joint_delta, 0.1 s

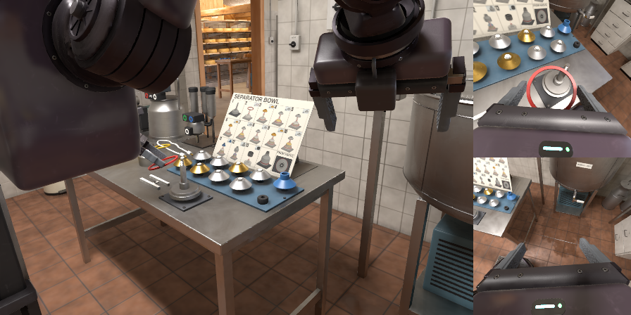R joints 153 2 79 143 84 28 -73, 271 -419 1154, 66 15 -73, 30 -95 8, 110. L joints 17 100 -64 118 1 11 -106, 416 317 893, 56 -51 -65, -58 -81 13, 102. Torso joints 756. Base. Camera -118 -564 1250, 66 67 -34, 70 -71 -4

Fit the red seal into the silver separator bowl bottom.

R500499501500500500501500 L528516550569402384579497 B500500500
